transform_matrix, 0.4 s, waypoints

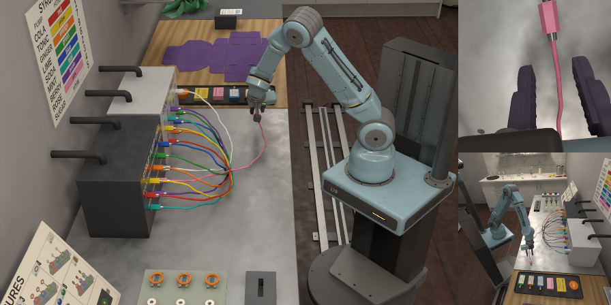R 136 -487 58, -19 -37 -91, -89 46 0, 30. Base. Camera 1356 788 1128, -53 -62 -58, -74 67 -3
matrix: -0.413 -0.890 -0.194 0.136 -0.807 0.457 -0.374 -0.487 0.421 0.002 -0.907 0.058; gripper: 0.030
base: 0.000 0.000 0.000

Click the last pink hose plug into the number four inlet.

matrix: -0.414 -0.890 -0.194 0.112 -0.807 0.457 -0.374 -0.517 0.421 0.001 -0.907 0.015; gripper: 0.021
